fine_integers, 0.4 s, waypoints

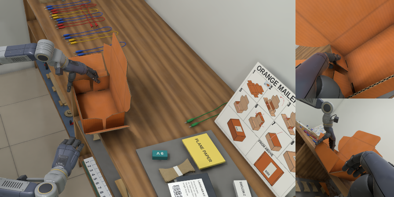R 429 -191 857, 40 58 -71, 40 59 70, 57, tips 15 11 124, 21 83 126, 4 83 125, -12 83 121, -28 86 109. L 575 166 852, 7 0 -100, -100 3 -7, 96, tips 15 8 124, 20 -122 116, 5 -118 120, -12 -114 118, -28 -112 97. Base. Camera 272 -1129 1925, 33 68 -65, 92 -40 4
42930,-19057,85743,7975,25951,10672,5702,1482,1101,12440,2089,8288,12561,423,8317,12527,-1238,8326,12138,-2768,8552,10936,57487,16591,85178,-21607,22168,-726,9600,1456,799,12420,2001,-12240,11592,533,-11848,12045,-1245,-11431,11757,-2843,-11159,9718,0,0,0

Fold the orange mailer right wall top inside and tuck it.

49328,-21468,85834,6552,26636,11077,5673,1488,1114,12469,2121,8285,12582,411,8292,12576,-1237,8338,12200,-2758,8549,10938,57514,16553,85154,-21588,22163,-744,9600,1463,719,12483,1629,-12337,11514,880,-11602,12111,-1246,-11429,11760,-2840,-11165,9748,-4,-2,1
